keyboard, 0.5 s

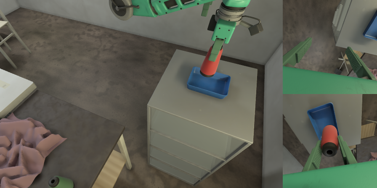R 238 380 458, 0 100 0, -44 0 -90, 43. L 278 350 747, 0 100 0, -42 0 -91, 104. Camera 728, -3 79 61, 100 3 0

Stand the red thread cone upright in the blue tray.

R> d20 f53 w6 x9
